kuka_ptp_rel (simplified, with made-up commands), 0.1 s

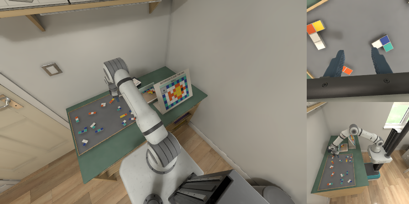R joints -1 58 77 0 45 110, 704 8 88, -1 0 -100, -95 33 1, 51. Torso joints 561. Base. Head -36 51. Camera -14 106 827, 51 -37 -78, -58 -81 0

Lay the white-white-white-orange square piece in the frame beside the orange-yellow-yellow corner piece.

PTP_REL {A1 -2.11, A2 2.11, A3 -4.67, A4 -0.37, A5 2.70, A6 3.74}
